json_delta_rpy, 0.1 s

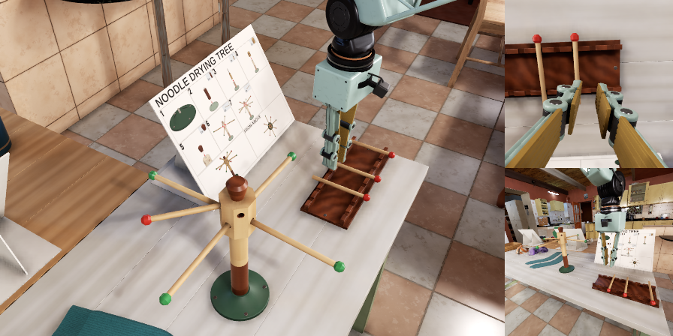R 919 -407 140, 0 1 -100, 18 98 1, 23. Camera 653 400 856, 38 -63 -67, -86 -51 0

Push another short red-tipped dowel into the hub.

{"arm": {"position": {"x": -4.6, "y": -6.0, "z": -12.1}, "rotation": {"roll": 0.0, "pitch": 0.0, "yaw": 2.8}}}
